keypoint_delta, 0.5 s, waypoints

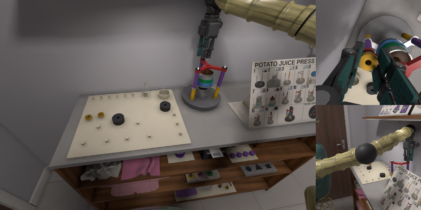R 237 288 730, 0 100 -1, 31 -1 -95, 26. Base. Head -3 41. Camera 526, 0 66 75, 100 0 0

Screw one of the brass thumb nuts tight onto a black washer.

R500500500521501493478501508 B500500500
